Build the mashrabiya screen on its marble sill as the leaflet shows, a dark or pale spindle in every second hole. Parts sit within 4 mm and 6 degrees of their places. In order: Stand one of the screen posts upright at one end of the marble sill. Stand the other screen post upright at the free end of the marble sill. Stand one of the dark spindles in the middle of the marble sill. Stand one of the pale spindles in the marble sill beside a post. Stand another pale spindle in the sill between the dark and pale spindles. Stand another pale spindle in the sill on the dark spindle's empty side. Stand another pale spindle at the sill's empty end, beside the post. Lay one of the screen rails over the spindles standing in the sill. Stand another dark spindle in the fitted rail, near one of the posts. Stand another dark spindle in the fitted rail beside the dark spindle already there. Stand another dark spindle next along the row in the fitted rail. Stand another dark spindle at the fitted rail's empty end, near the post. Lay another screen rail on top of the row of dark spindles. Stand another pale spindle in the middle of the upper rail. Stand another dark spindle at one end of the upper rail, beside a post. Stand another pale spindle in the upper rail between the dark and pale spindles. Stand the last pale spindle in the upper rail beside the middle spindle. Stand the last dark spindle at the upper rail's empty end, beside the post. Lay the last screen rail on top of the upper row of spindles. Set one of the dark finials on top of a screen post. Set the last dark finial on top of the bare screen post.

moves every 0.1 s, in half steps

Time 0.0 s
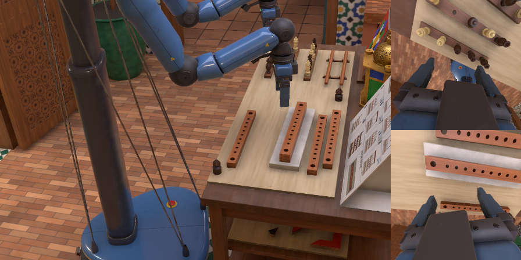C533 R548733634500600500501500400094e472698626 L549733749500600500501500400094e473697736

hold
R495498491500502498500
R487496478499506496500
R473492453497510491500
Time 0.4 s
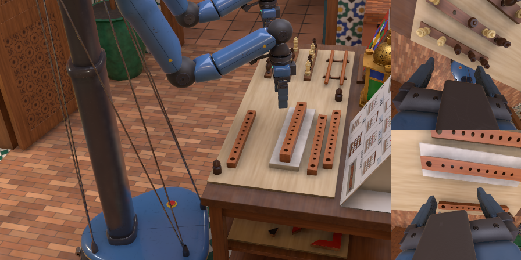C533 R546733631502600499498499400094e470699625 L549734749500600500501500400094e473697736

R459490429498516488500
R449488413498522486500
R446486408497522483500
R446486406495522483500
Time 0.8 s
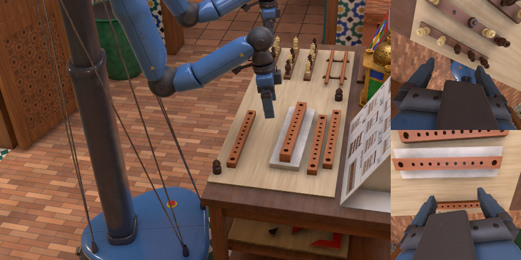C533 R535730612514599496482499402094e456703621 L549733748500600500501500400094e473697736

R448486407495524483500
R448486409496522485500
R449486411496522485500
R459490427496518487500
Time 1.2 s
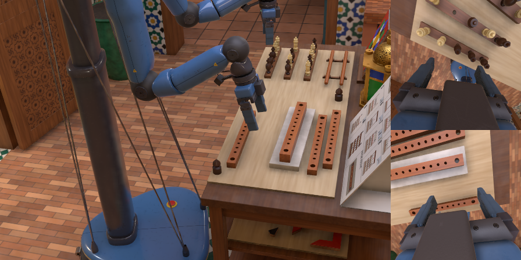C533 R524727592525596491466500406094e442705620 L549734749500600500501500400094e473697736

R472492449497512491500
R484496471499508496500
hold
R500500498
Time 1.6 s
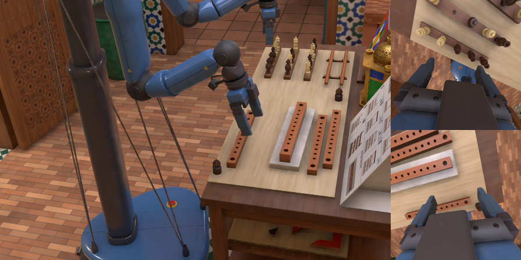C533 R521726587527596489461500408094e439705621 L549733749500600500501500400094e473697736

hold
hold
B500501496
B500505487
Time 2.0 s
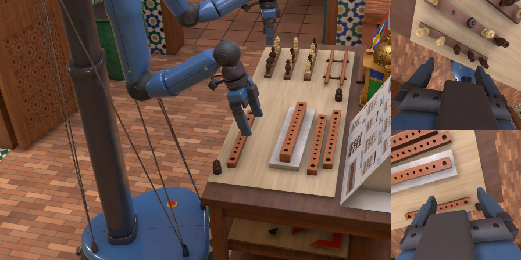C533 R520726586527596489460500408094e439705621 L549733748500600500500500400094e473697736

B500509473
B500514460
B501517450
B501521441
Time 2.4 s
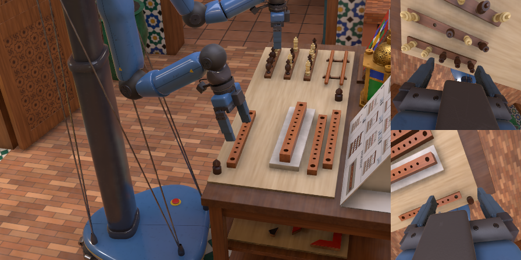C533 R508726579525596485449500414094e432705624 L558733736500600500487500401094e480697735

B502523433
B502525429
B502525427
B502524427
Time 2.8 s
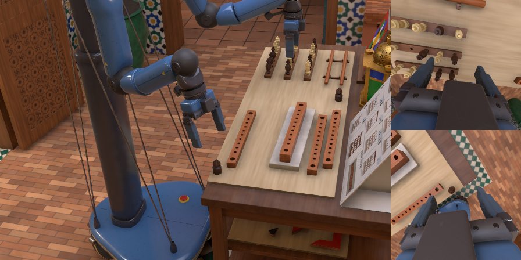C533 R486726573521596480431500427094e422705632 L569734714500600500465500406094e492697730

B502523429
B501522435
B501520443
B501516452
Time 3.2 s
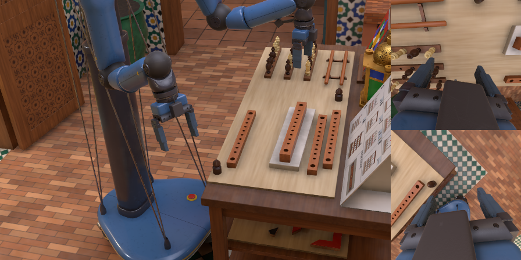C533 R466726570517596476419500442094e414705642 L574733694500600500448500415094e503697723

B500512463
B500508476
B500504489
hold
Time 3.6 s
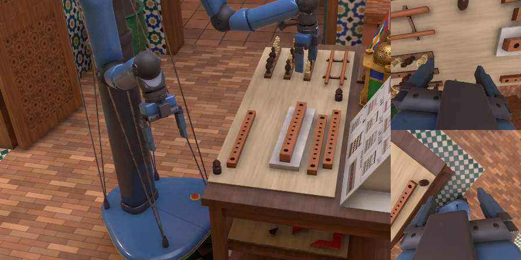C533 R459726571516596475415500447094e412705646 L575734687500600500443500418094e506697720

hold
hold
hold
hold
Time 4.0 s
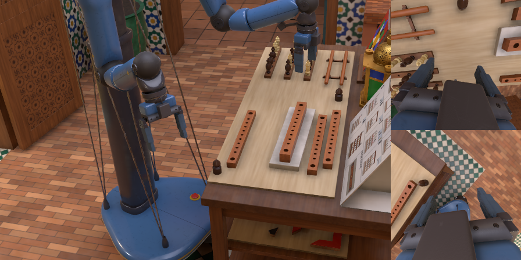C533 R459726570516596475415500447094e412705646 L575733687500600500443500418094e506697720

L507502509500490500460
L513504518500480500460
L519504523500472500460
L522506528500466500500
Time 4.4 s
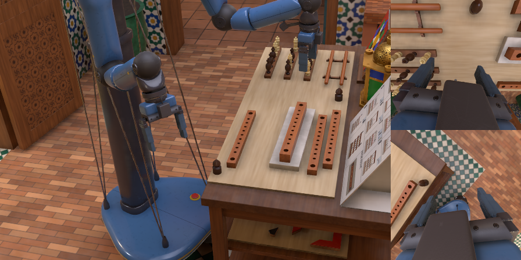C533 R459726570516596475415500447094e412705646 L578734691500600500458500409089e507696721

L522506530500462500500
L522506530500462500460
L522506530500464500463
L520506527500462500500
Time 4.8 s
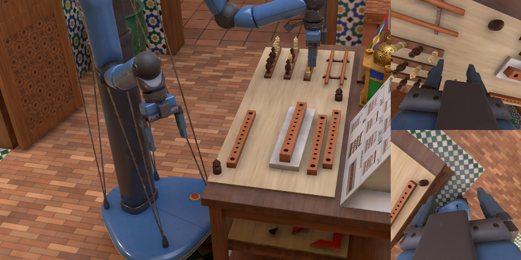C533 R459726570516596475415500447094e412705646 L583736697499600500485500401051e510696723

L520506527500462498500
L522506528500464498500
L520506525500464500500
L518504525500462500500
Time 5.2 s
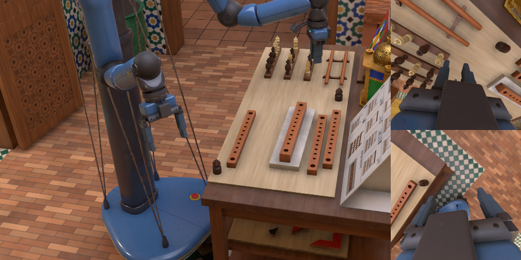C533 R459726570516596475415500447094e412705646 L588737703500600500514500401030e512695725

L520504525500462500500
L520506527500464500500
L520506527500464500500
L518506525502462500500
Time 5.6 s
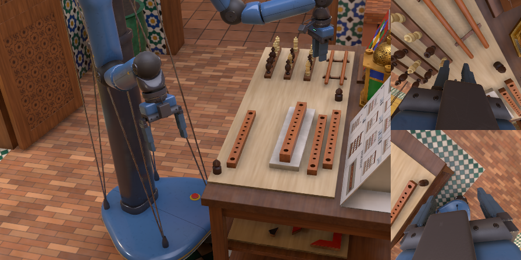C533 R459726570516596475415500447094e412705646 L592739709500600500542500409030e515693727

L518504525502462500500
L520504525500464498500
L520506527500464498500
L520506527500462500500
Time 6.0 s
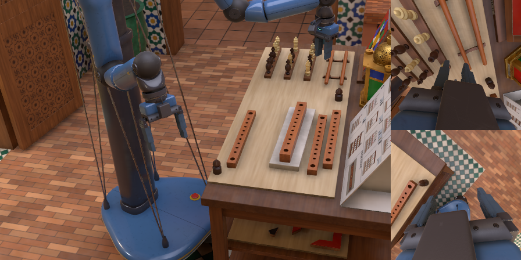C533 R459726570516596475415500447094e412705646 L597740715500600500566500425030e518692728

L520506527500462500500
L522506528500464500500
L522508528500464500500
L522510530500462500500
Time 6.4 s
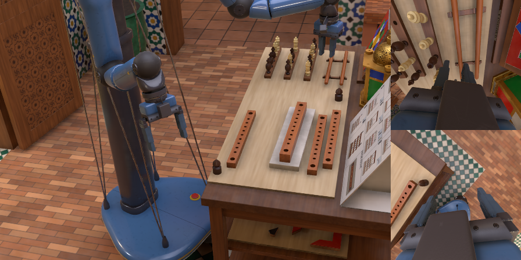C533 R459726570516596475415500447094e412705646 L601742721499600500585501447030e522690730

L522514530500462498500
L522518530500464498500
L517524523500472500500
L512524516500482500500
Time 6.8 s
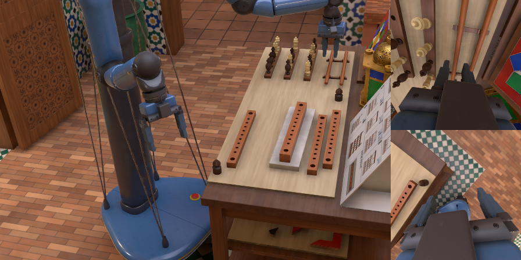C533 R459726570516596475415500447094e412705646 L606747727500600500595500469030e526687733

L505516509500492500500
hold
hold
hold
L500500498
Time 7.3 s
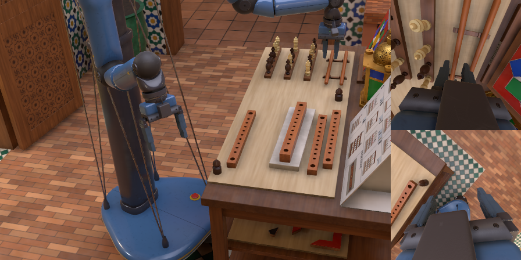C533 R459726570516596475415500447094e412705646 L606748728500600500596500470030e527687733

hold
L500506500
L500518500
L500532500500498500500
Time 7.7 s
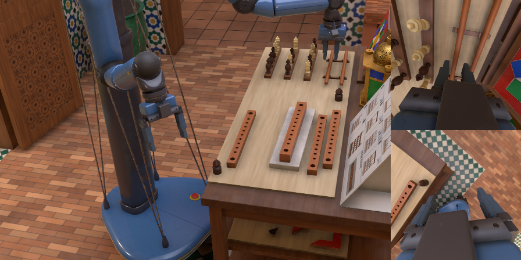C533 R459726570516596475415500447094e412705646 L606750727500600500596500470030e527686733

L500544500
L498546500
L500538500
L500524500
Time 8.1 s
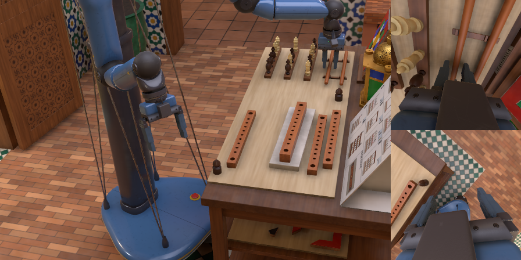C533 R459726570516596475415500447094e412705646 L606759727499600500596501471030e528685733

hold
hold
L500500500500500498470
L500500500
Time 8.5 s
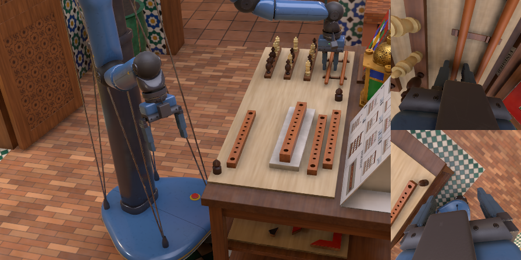C533 R459726570516596475415500447094e412705646 L606761727500600500596500471030e528685733

hold
hold
hold
hold
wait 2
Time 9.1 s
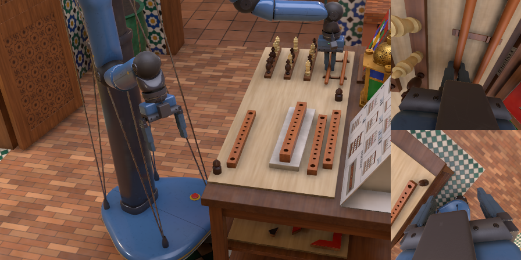C533 R459726570516596475415500447094e412705646 L606761727500600500596500471013e528686733

L502484500
L500466498
L491444493500502498500
L484426483503506494500
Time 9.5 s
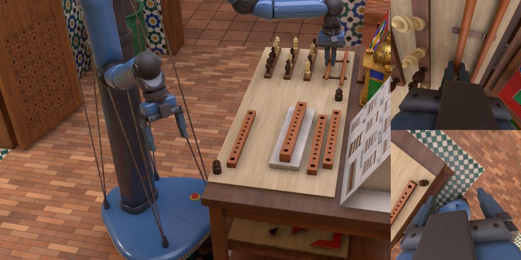C533 R459726570516596475415500447094e412705646 L606754726502600500596499471013e525688733

L471426467504512488500
L457436451507518483500
L451448442508520477500
L449458437508520475500
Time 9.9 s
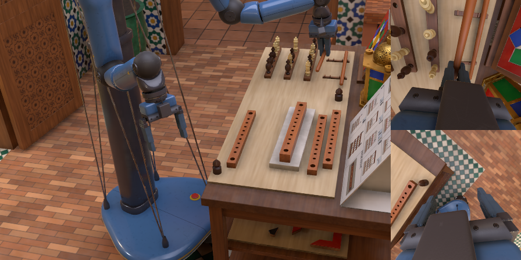C533 R459726570516596475415500447094e412705646 L598739717515599504590488459013e512696729

L447462437508522475500
L447462437508522477500
L449464437508522477500
L454466442506520477500
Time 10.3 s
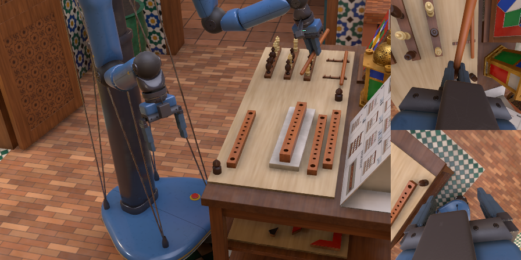C533 R459726570516596475415500447094e412705646 L586731703534594506579475444013e496701727

L464472456505514483500
L478482472504510490500
L490492486
hold
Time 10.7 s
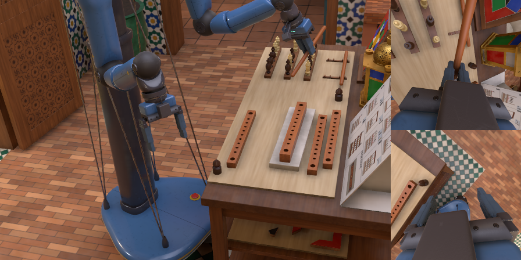C533 R459726570516596475415500447094e412705646 L581726696543590505572470437013e490703727

L500502500500500500500
hold
hold
R498510500e500510500 L500510500e500510500
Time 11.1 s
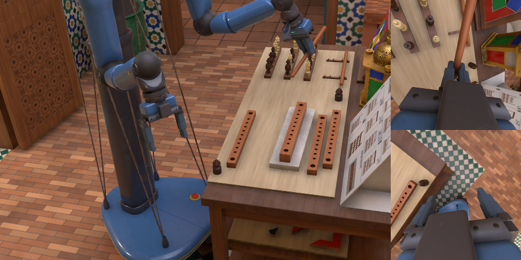C533 R459726570516596475415500447094e412705646 L581727696543590505572470437013e490703727

R500526500e500528500 L500526500e500528500
R500540500e500540500 L500538500e500540500
R502542500e500542500 L500542500e500542500
R500534500e500538498 L500536500e500538500
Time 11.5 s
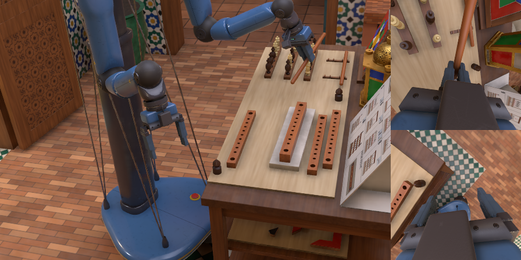C533 R459734570516596475415500447094e412712646 L581734696543590505572470437013e490710727

R500520500e500524498 L500520500e500526500
hold
hold
hold
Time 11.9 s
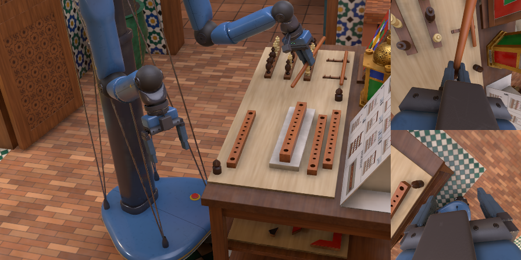C533 R459737570516596475415500447094e412716646 L581737696543590505572469437013e490713727

hold
hold
L496496485501504496500
L491492466504510490500
